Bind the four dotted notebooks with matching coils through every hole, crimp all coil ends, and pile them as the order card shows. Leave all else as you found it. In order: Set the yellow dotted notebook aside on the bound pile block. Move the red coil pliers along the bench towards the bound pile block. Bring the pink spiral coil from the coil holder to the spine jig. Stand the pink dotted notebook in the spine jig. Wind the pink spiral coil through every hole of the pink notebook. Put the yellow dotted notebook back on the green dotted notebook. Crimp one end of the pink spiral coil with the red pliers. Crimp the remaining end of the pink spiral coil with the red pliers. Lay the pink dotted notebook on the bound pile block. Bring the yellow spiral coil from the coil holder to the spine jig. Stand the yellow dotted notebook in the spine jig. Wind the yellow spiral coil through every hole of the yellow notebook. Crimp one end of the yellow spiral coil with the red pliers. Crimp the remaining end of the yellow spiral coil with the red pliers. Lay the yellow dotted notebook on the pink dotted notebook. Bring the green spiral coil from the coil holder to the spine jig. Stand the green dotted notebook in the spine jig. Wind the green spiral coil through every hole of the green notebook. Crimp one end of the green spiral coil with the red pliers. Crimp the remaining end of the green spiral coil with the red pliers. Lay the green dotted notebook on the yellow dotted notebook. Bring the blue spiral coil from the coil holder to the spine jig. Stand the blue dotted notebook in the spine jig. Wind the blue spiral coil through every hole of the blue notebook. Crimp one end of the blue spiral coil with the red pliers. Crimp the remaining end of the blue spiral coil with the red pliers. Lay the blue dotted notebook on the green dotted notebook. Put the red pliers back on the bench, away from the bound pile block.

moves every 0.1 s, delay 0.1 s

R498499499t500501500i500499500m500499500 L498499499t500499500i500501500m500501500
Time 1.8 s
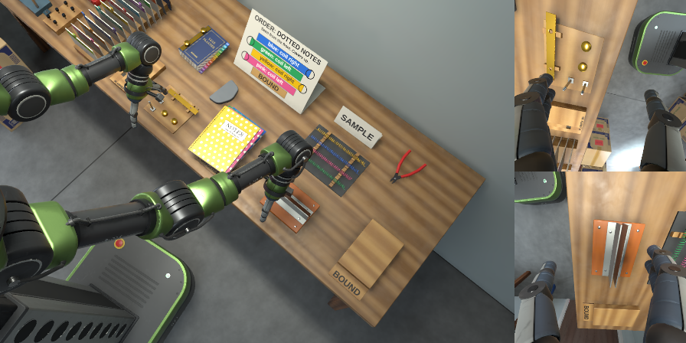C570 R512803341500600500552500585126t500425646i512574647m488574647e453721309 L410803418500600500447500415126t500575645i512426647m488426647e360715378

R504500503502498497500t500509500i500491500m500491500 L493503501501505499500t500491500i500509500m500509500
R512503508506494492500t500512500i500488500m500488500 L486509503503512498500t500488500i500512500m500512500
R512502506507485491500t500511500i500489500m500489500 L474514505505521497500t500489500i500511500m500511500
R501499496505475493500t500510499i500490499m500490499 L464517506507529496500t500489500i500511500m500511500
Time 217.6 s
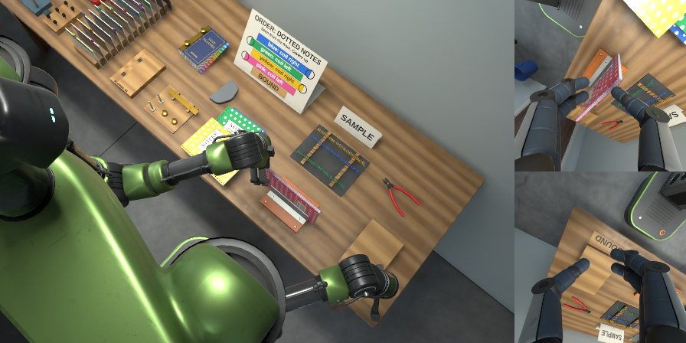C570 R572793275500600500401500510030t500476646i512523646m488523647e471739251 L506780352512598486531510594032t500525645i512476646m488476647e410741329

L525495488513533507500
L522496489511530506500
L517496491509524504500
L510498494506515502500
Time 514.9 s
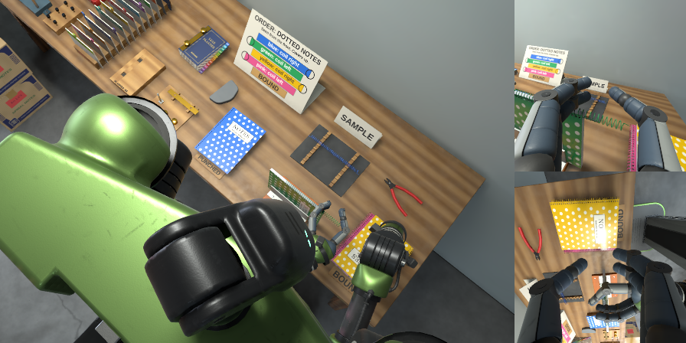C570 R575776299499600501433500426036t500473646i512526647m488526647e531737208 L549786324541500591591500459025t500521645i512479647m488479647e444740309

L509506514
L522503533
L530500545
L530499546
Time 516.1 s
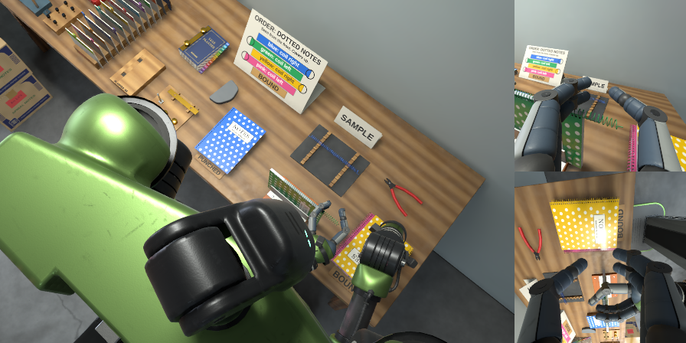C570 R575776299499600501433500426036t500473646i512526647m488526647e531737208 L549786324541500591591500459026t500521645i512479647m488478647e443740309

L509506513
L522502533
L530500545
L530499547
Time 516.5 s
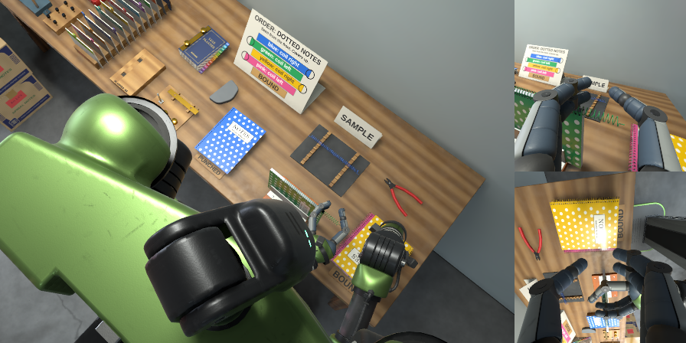C570 R575776299499600501433500426036t500473646i512526647m488526647e531737208 L554787331540500591591500460025t500521645i512479647m488479647e446740306

L521496534
L508493515
L491493487
L477495466
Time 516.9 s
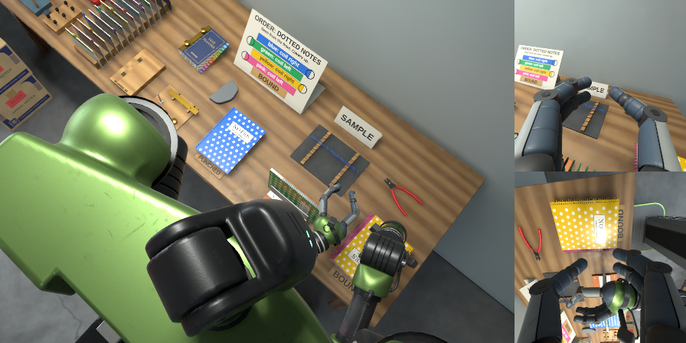C570 R575777299499600500433500426036t500473646i512526647m488526647e531737208 L559785338540500591591500460025t500521645i512479647m488479647e447740305

L469499452
L467502452
L476502465
hold
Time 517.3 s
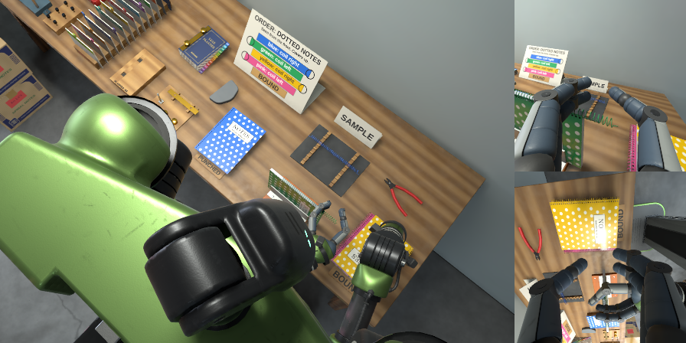C570 R575776299499600501433500426036t500473646i512526647m488526647e531737208 L549785323541500591591500459025t500521645i512479647m488479647e443740309

hold
hold
hold
hold
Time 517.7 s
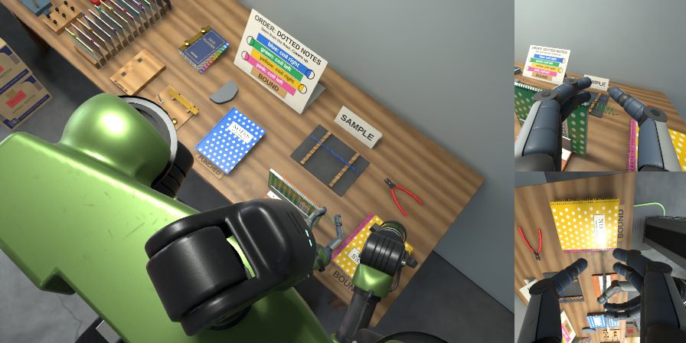C570 R575777299499600501433500426036t500473646i512526647m488526647e531737208 L548786322541500591591500459025t500521645i512479647m488479647e443740310

hold
hold
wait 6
L500504501
L503507505
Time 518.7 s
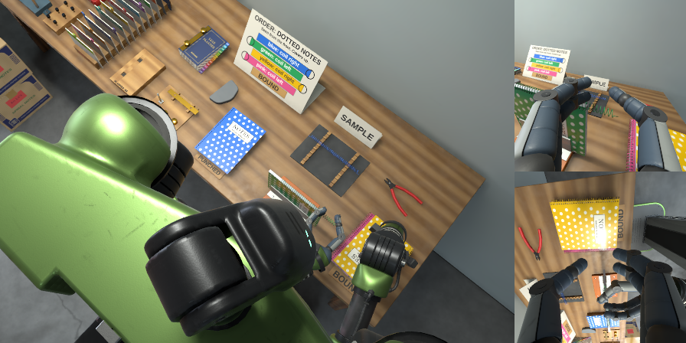C570 R575776299499600501433500426036t500473646i512526647m488526647e531737208 L548786322541500591591500459025t500521645i512479647m488479647e444740310

L512507519
L522503533
L529501545
L530500547499500500500m500499500
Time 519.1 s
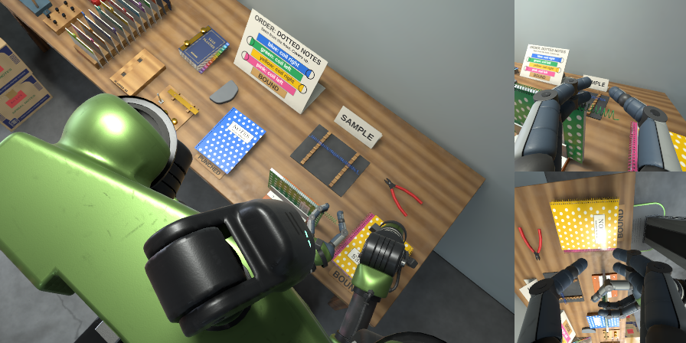C570 R575776299499600501433500426036t500473646i512526647m488526647e531737208 L553787329540499591591500460025t500521645i512479647m488479647e446740306

L521497535
L509493516
L491492489
L477494467
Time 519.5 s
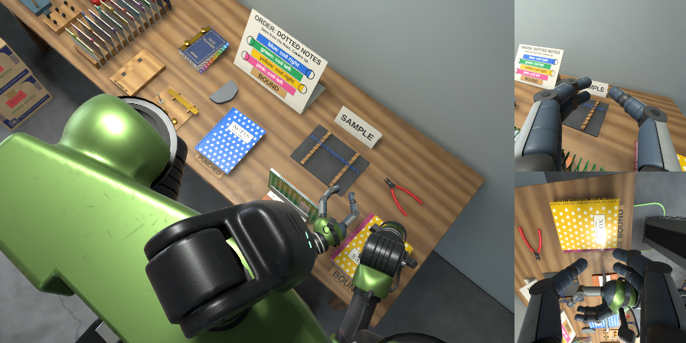C570 R575777299499600501433500426036t500473646i512526647m488526647e531737208 L559786339540501592592501460026t500521645i512479647m488479647e447740305

L468498453
L467502452
L478506467
L491509487
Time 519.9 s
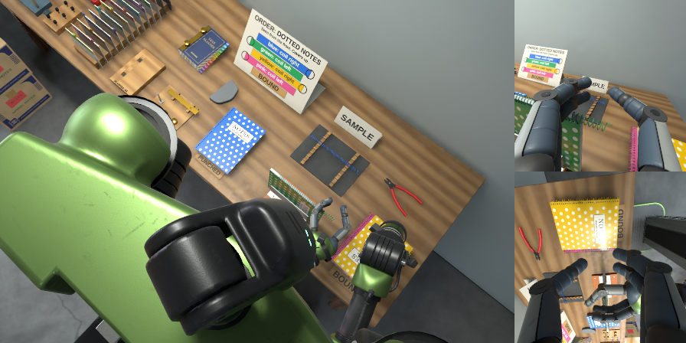C570 R575776299499600501433500426036t500473646i512526647m488526647e531737208 L550785325541500591591500459026t500521645i512479647m488479647e443740309

L509507513
L522503533
L529501545m500501500
L530500547
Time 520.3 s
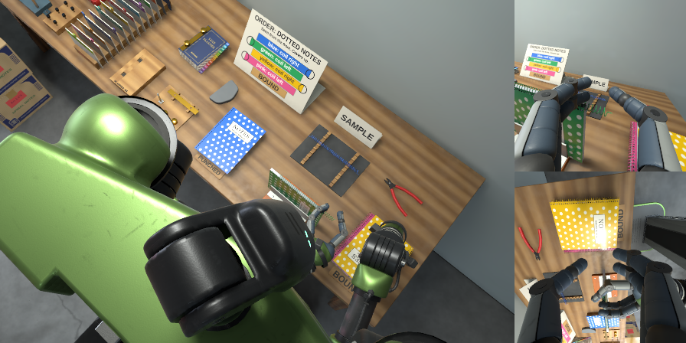C570 R575776299499600501433500426036t500473646i512526647m488526647e531737208 L553787329540500591591500460026t500521645i512479647m488478647e446740306

L521497535
L509493516
L492493489
L478494467
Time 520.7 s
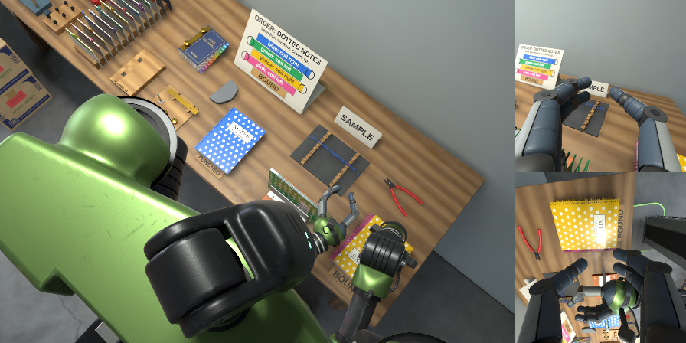C570 R575777299499600501433500426036t500473646i512526647m488526647e531737208 L559786339540501592592500460025t500521645i512479647m488479647e447740305

L469498453
L467502452
L477506467
L490509487
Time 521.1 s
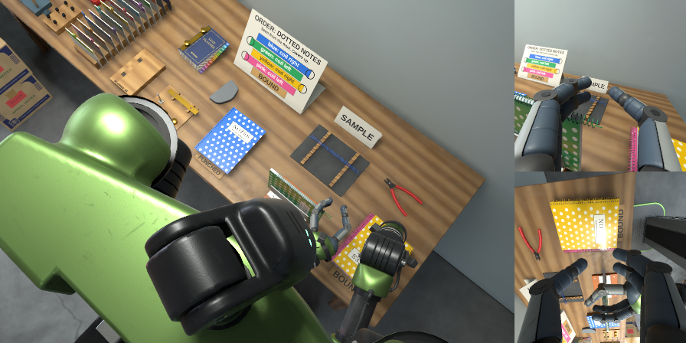C570 R575776299499600501433500426036t500473646i512526647m488526647e531737208 L550785325541500591591500459025t500521645i512479647m488479646e444740309

L509507514
L522503533
L530501545
L530500547
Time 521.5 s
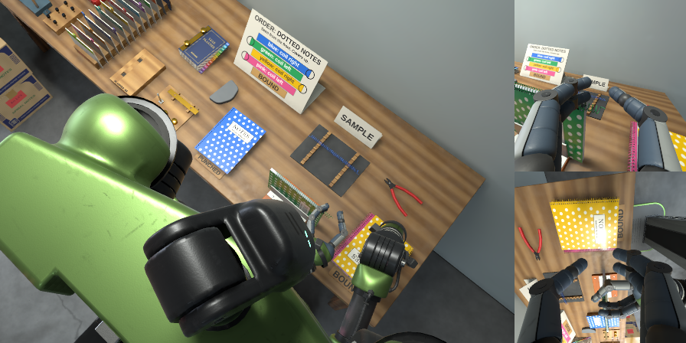C570 R575776299499600501433500426036t500473646i512526647m488526647e531737208 L552787329540500591591500460025t500521645i512479647m488479647e446740306

L522496535
L509493516
L492493489
L477495467
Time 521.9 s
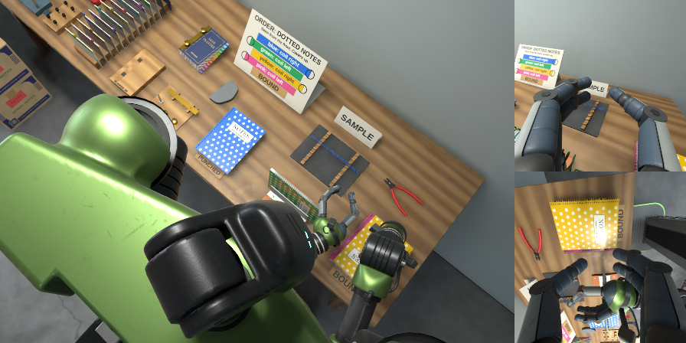C570 R575777299499600501433500426036t500473646i512526647m488526647e531737208 L559786339540501592592500460025t500521645i512479647m488479647e447740305

L468498453
L467502452
L478506467
L491509487
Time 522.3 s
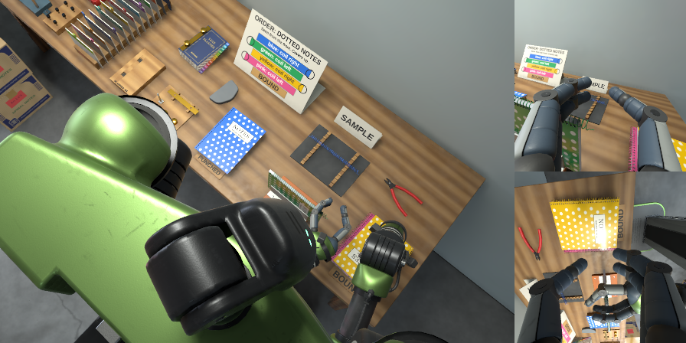C570 R575776299499600501433500426036t500473646i512526647m488526647e531737208 L550785325541500591591500459025t500521645i512479647m488479647e443740309

L509507514
L522503533
L529501545
L530500547
